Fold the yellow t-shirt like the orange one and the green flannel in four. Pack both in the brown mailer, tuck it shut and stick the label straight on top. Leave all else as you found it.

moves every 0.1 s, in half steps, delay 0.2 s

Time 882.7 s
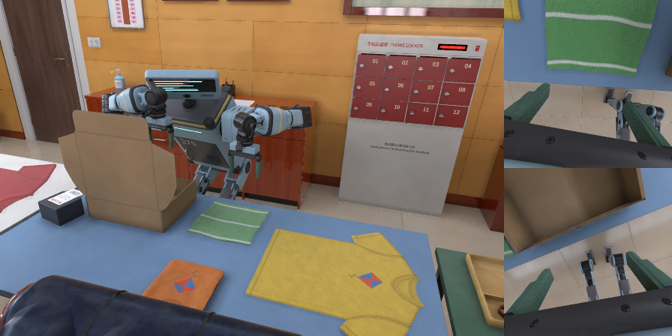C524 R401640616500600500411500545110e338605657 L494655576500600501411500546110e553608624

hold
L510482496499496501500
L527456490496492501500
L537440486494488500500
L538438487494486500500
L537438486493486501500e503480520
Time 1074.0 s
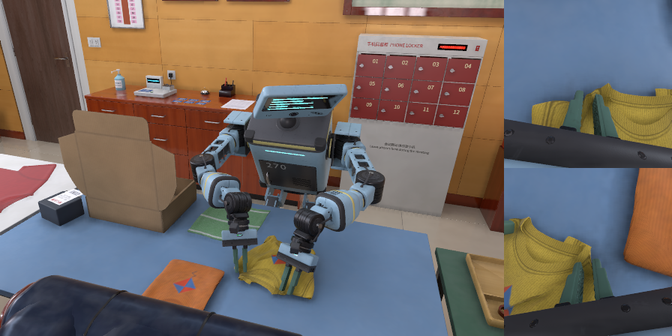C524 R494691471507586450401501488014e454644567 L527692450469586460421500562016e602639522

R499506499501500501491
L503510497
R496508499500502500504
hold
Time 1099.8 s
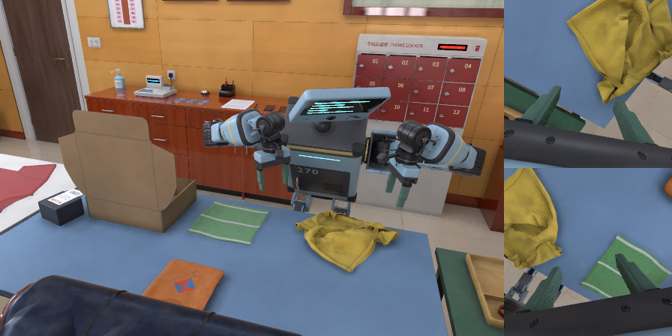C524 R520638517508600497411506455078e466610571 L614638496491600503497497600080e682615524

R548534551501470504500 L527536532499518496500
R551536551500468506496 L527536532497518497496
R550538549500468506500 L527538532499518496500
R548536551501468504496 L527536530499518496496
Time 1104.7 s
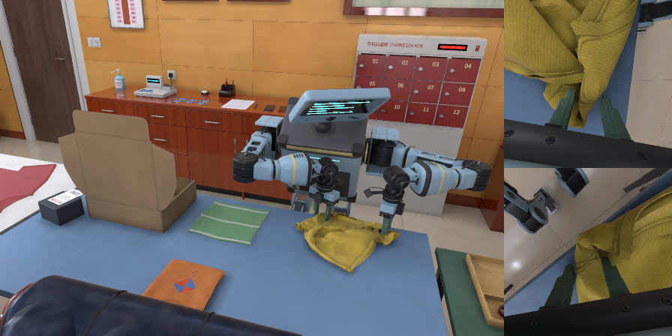C524 R572691554500600500573500431040e495635551 L626688527500600500555500584038e702635539

R500500500500500500490
R500500500500500500490
R500500500500500500495
hold
hold
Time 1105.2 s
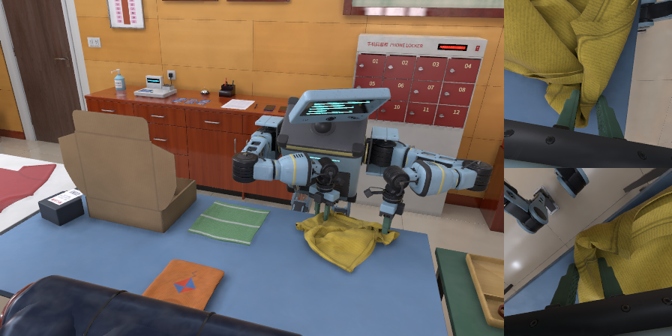C524 R572691554500600500573500431029e495635551 L626688527500600500555500584026e702635539

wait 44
R500500500500500500490 L500500500500500500490
L500500500500500500490
L500500500500500500490
R500500500500500500497
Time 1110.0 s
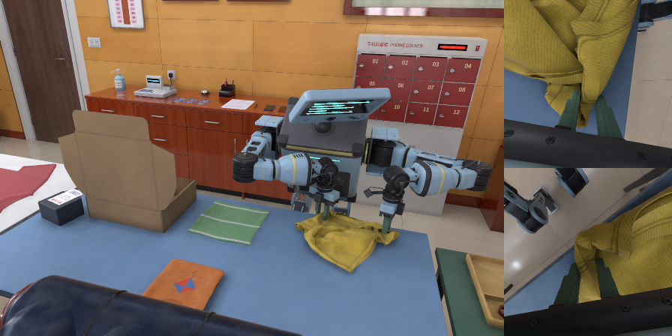C524 R572691554500600500573500431017e495635551 L626688527500600500555500584017e702635539

hold
hold
R500502500500500500494 L500500500500500500493
R500502500500500500494 L500500500500500500493
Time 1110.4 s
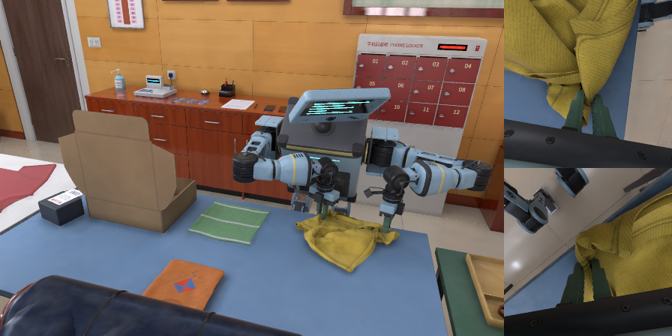C524 R572691554500600500573500431012e495635551 L626688527500600500555500584014e702635539

L500500500500500500495
hold
hold
hold
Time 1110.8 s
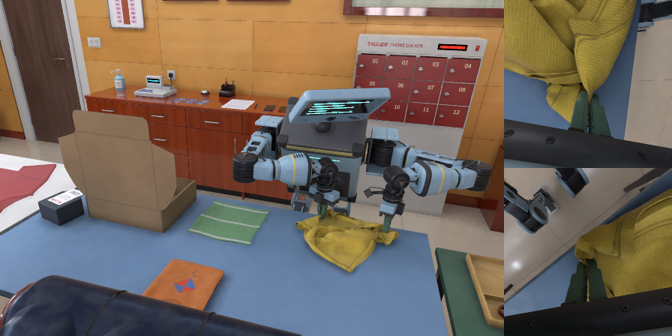C524 R572692554500600500573500431005e495635551 L626688527500600500555500584003e702635539

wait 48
R489478494500512500500 L494478494500496500500
R477458486500526500500 L489456489500492500500
R473452479500530500500 L484448485500490500500e484476482
R474454478500530500500 L486452483500490500500
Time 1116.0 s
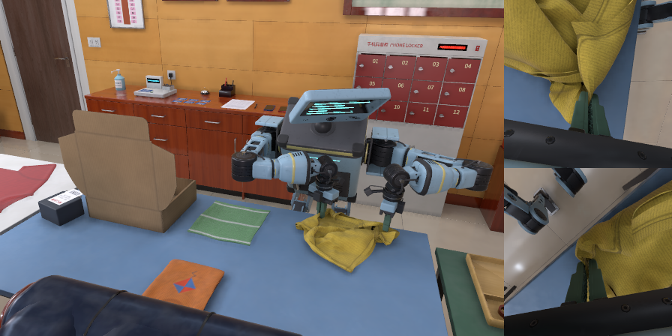C524 R570688553500600500568500427005e494634551 L625684526500600500553500585003e702634538

R474454478500532500500 L486456480499492501500
R474458475499530499500 L486460477499492501500
R473460470499526499500 L484460470499494504500
R473462468497522497500 L483464466499494504500
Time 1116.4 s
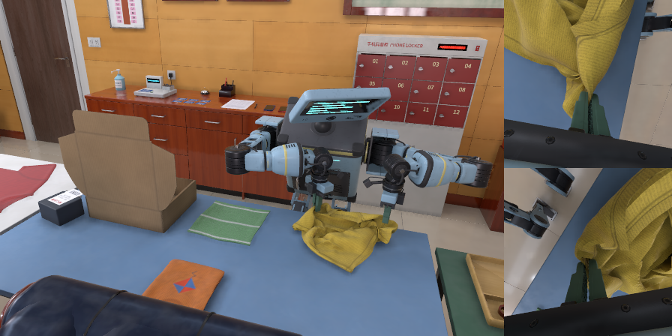C524 R564678548500600500549500413005e488628554 L622674522499600500547501588003e698630535

R476464465497520497500 L483466463497494506500
R474466463496520499500 L483466463497496506500
R473466462494522497500 L481468462497496506500
R474466461496522496500e477480514 L479468459497494506500
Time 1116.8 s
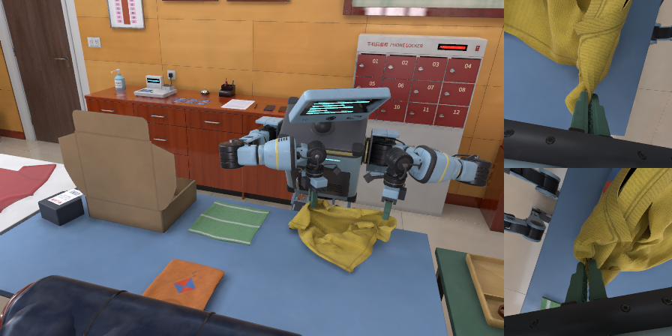C524 R559670541502600498533498406005e483624556 L618666514496600498543503590003e695627531

R473468459497520497500e482480513 L480468458499494504500
R473468459497520497500e487484510 L480468458497494503500
R474468458496520496500e489488509 L480468461496494504500
R474468458494520497500e487486507 L480466461497496506500
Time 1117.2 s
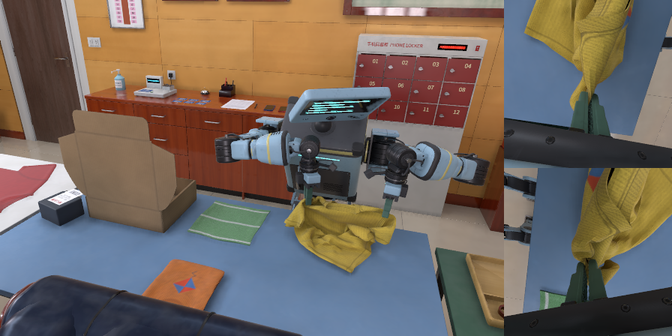C524 R552662531504600494516494401005e478620560 L613658504492600497539506592003e689624527

R473466459496520499500e492486509 L481464462494496506500
R474464461496520499500e496482507 L483464463492496506500
R476464462494518497500e494480509 L481464465492498506500
R476464462491516497500 L481464465492498506500
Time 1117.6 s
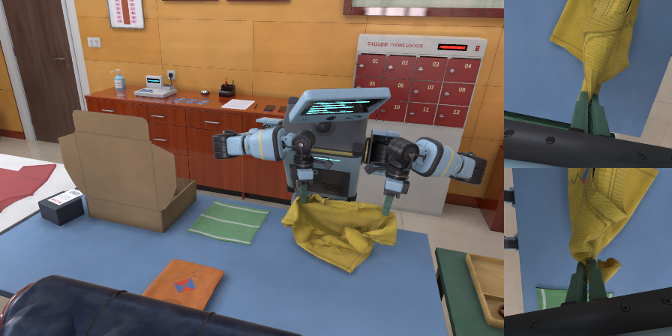C524 R547655523505599491502491400005e476617561 L609651497489599493536510593003e685622524

R476462462489512497500 L481460465490498507500
R477460463489508497500 L481460465490500507500e483478494
R477458463490508499500 L480460466490500507500
R476460465489508500500 L481462468490498507500
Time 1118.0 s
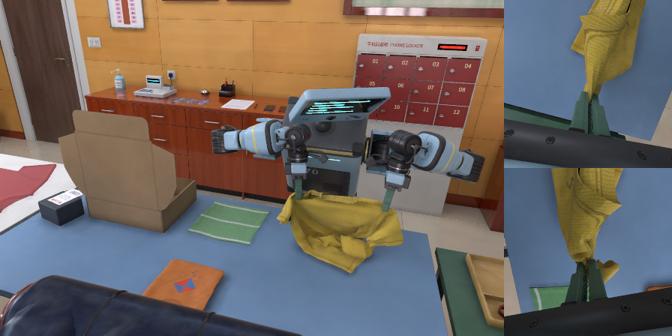C524 R541646514506598483491483402005e475613563 L604642488483598486535519592003e680618522

R477460463487508499500 L483462466489498506500
R477456463487508499500 L481458465489498506500
R476456465487508499500 L481458468490500507500
R477456466487508499500 L483458466492500506500
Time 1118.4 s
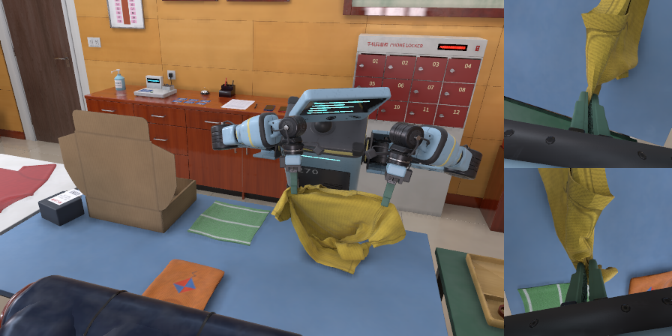C524 R536638506506597475485476404005e475610564 L601635481479596480533526591003e677615520

R479456465490508499500 L483460466492498506500
R479456465490506499500 L483458469489498506500
R480456466487506499500e506480506 L486456469489498506500
R481454468487508499500e507476507 L484456470490500507500
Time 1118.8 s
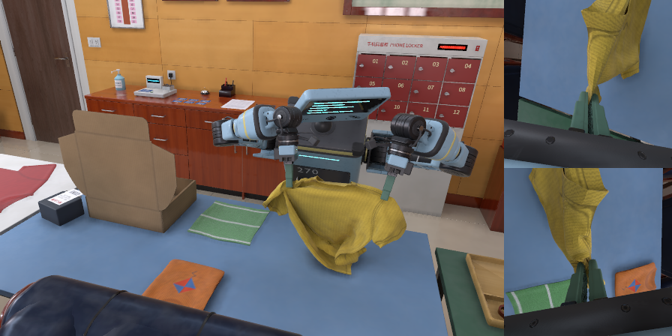C524 R531628499505594467479469407005e476607565 L596626474475593474531533589003e671612519

R480454466487508499500e510478504 L484458470489500506500
R480454466487508499500 L484456468486500506500
R481454468487506501500 L486456469486498506500
R483452469484504504500 L486456469483498506500e486478503
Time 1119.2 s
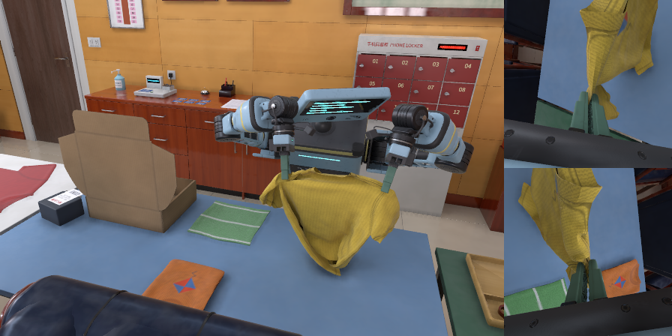C524 R527618491504591458474460412005e477602566 L593616467471590466529542586003e666608518

R484452468480502506500 L487454470482500507500
R484450468480500506500 L487452470480500506500
R481450468480500506500 L486452469480500506500
R481450468480500506500 L486452472480500506500
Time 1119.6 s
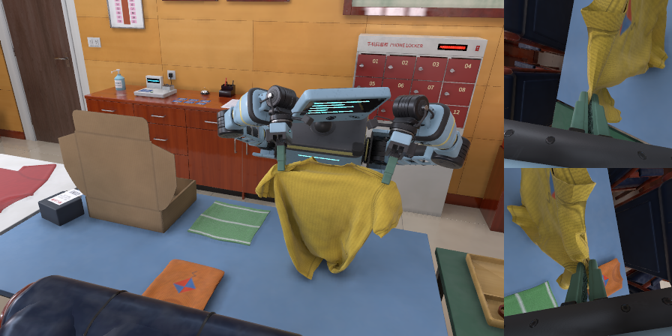C524 R523607484501585447473449418005e480598566 L589606460467583456526553580003e662604518

R483448469479500507500 L486454472482500507500
R486446469479500507500 L489452472482500507500
R486448472480500506500 L487450473482500504500
R484446470480502506500e514480508 L487448473480500506500
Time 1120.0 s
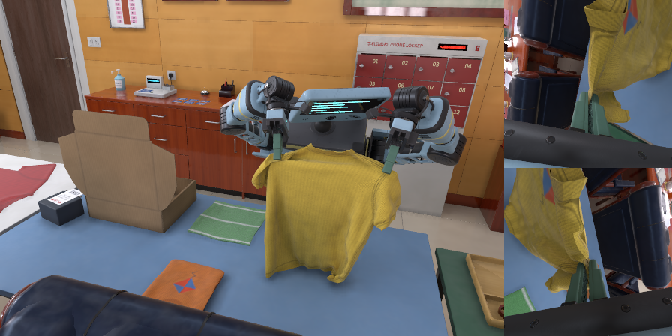C524 R519594476497575434477435428005e484594567 L586594453463574444523566571003e657600518

R484446470479502507500 L486450475480500506500e486482506
R486446472479500507500 L490450473480498506500
R487444473480500506500 L489448475482498507500
R487448476483500506500 L490454476483500506500
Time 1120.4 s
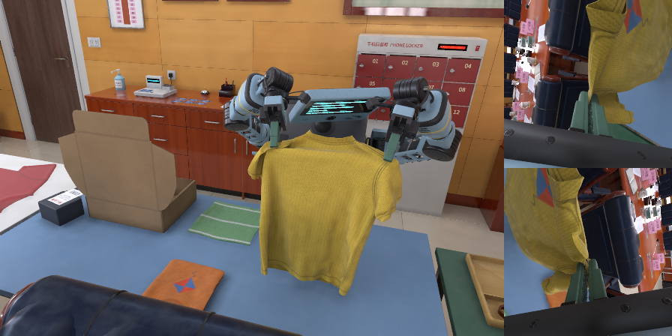C524 R516584470493565424480425437005e486591568 L583584448460565435521575562003e654597519

R491468486487500504500 L494470486489500503500
hold
hold
hold
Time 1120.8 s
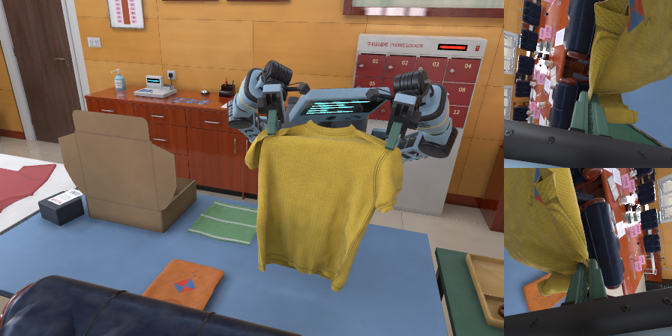C524 R514575466492556418482418446005e489588568 L581576444458557429518582555003e651594520

hold
hold
hold
hold
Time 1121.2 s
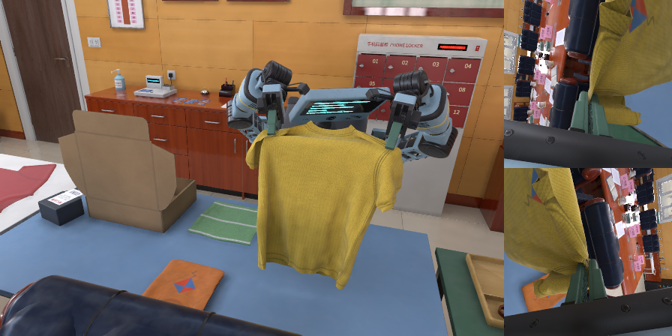C524 R514575466492556418482418446005e489588568 L581577444458557429518582555003e651594520

hold
hold
R487498459490500504500 L488498460487500504500
R474498421477500509500 L475498422476500507500
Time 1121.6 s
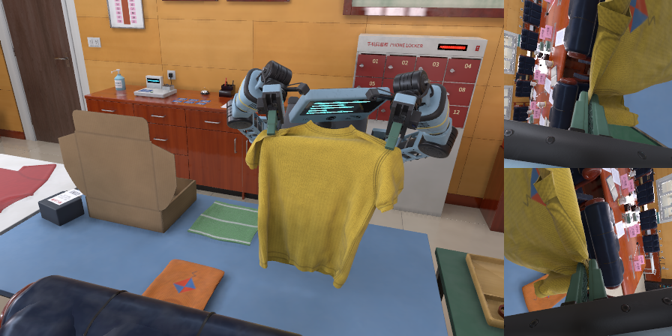C524 R514576466492556418482418446005e489588568 L581577444458557429518582555003e651594520

R473506414472502509500 L474506415472500509500
R477508432472502509500 L478506431470500510500e496526487
R486506455470500510500 L486506452470500510500
R490508470472500509500 L493508470472498509500
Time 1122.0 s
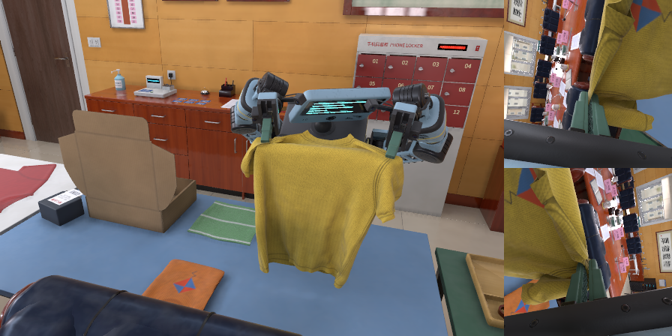C524 R509576451489542410486410459005e493592564 L576577429456543421514590541003e646598517

R494520489487500504500 L497520489487500504500
R501530507504500499500e482504504 L501530507504500499500
R507538524517500494500e485494510 L507536524517500494500
R510542535524500493500e486500506 L512544534525500491500
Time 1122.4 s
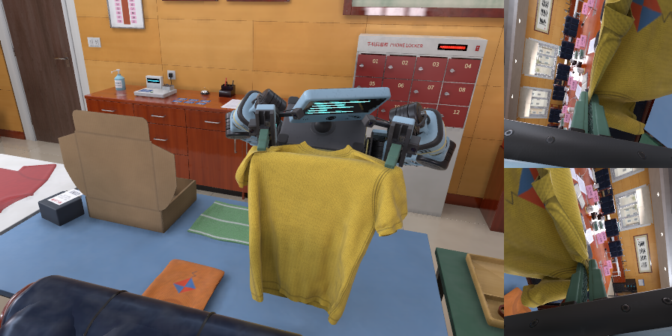C524 R507580447487530405491405471005e488598563 L575581424454530416510595529003e649604515

R512544537527500493500e489500506 L512546537527500493500
R512546537527500493500 L512546537525500491500
R513544541525500491500 L514544540525500491500
R513542544525500491500 L514542542525500491500
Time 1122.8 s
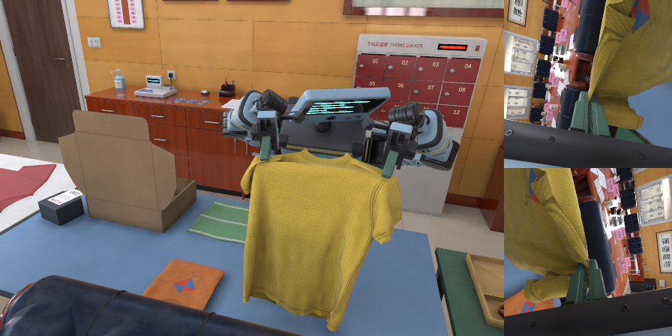C524 R510589454489546412486412455005e485598564 L577590432456546423514588545003e652604515

R513540544525500491500 L514542545525500491500
R514542545525500491500 L514542545525500491500
R514544548525500494500 L516542547525500491500
R514542548525500494500 L514542548527500493500e517498506
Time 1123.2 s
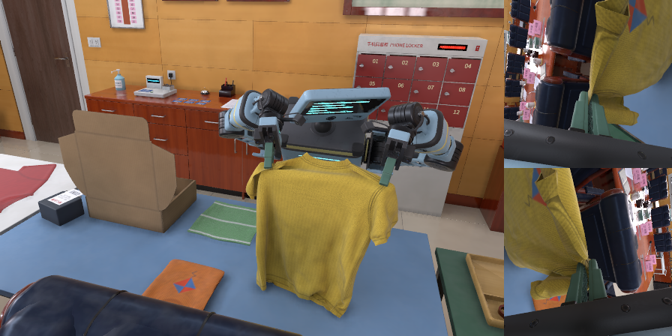C524 R513600465494565424479425438005e481599566 L581601442460564435520576562003e657606516

R516542549525502491500 L514542548527500493500
R517542548525500491500 L516542547525500491500
R514544545524500493500 L516544547525500491500
R513542544524500493500 L514544545524500493500
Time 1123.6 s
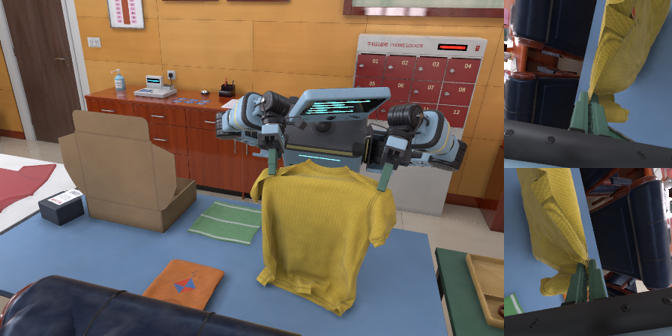C524 R516608474497576435476437426004e478600567 L584609452464576446524563574003e659606517

R513540544523500494500e490506504 L514542542521500493500
R513542544521500496500e487504507 L514542542518500493500
R513542544518502496500e487512501 L514542542517500491500
R513542541518502496500e489516500 L513542541517500491500
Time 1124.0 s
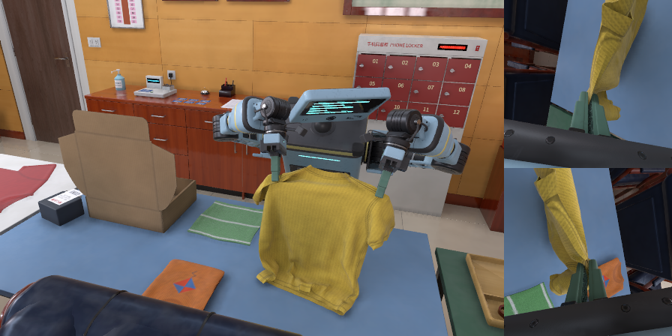C524 R519617484501586450473452417004e476602567 L587618462469586460527549583003e663608517

R513544541520500497500 L513544541520500491500
R513544541520500497500 L513544541518500493500
R513542541518500496500 L513542541518498493500e516506504
R513542541518500496500 L513542541518500493500
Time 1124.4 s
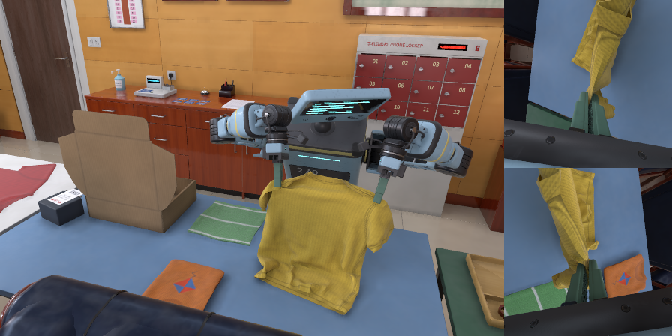C524 R523628494504593464471466410004e472606567 L591629472475593473530534589003e667612517

R513542541518500496500 L513542541518500493500
R513544541518502496500 L513544541518500493500
R513542541520502497500 L513542541517500491500
R512542542520500497500 L513542541517500491500
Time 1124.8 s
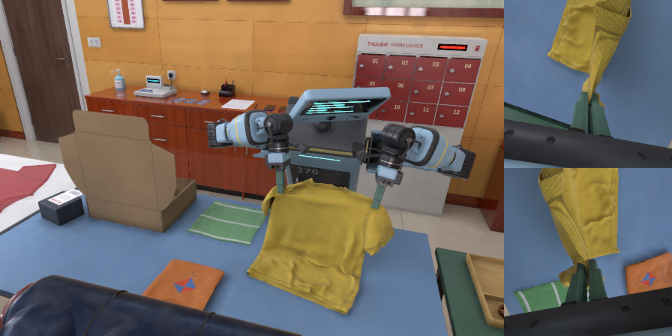C524 R526636502507597475470478407004e471609567 L593637480479597484530522593003e669614517

R513542541518500498500 L514542540517500491500
R513542541518500498500e494514500 L514542540517500491500
R513542541518500498500 L513542541517500491500
R513542541520500497500 L513542541517500491500
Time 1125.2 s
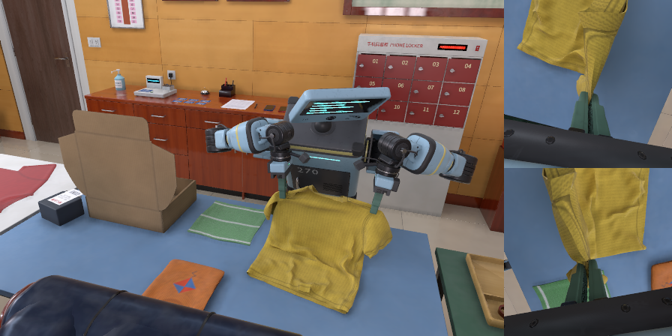C524 R529646512509599489469492405004e469614567 L596647489486599496532508595003e672618517

R513542541520500497500 L513542541518500490500
R512540540518500498500 L513542541518500490500
R512542540518500498500 L513542541517500491500e507512501
R513542541520500497500 L512542540517500491500e509508503
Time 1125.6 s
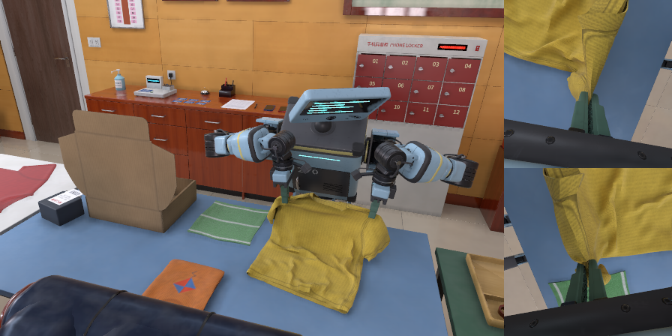C524 R532656522511599504469507405004e467620567 L600657500494599510531492595003e674623517

R513540541517500497500 L512540540517500491500e507514501
R513540541517498497500 L514540540515500490500
R513540541516498498500 L514540540514500491500
R513540541516500498500e497520500 L513540541513502493500
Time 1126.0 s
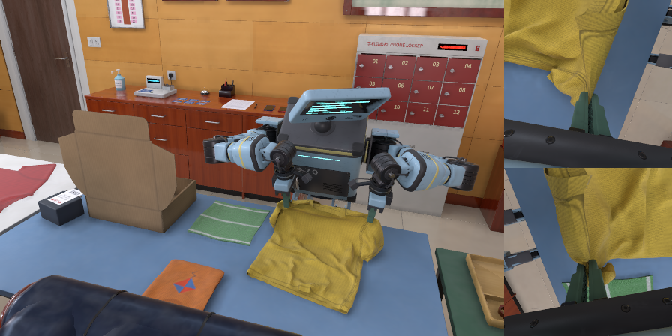C524 R535665531513598518470521407004e466626566 L603666508500598522530479593003e675626518

R512540540516500498500e496520501 L513542541513502493500
R512540540516498498500e497526500 L513540541513502493500
R513540541514498500500e501526499 L513540538513500493500
R513538541514498500500e501526499 L513540538513500493500
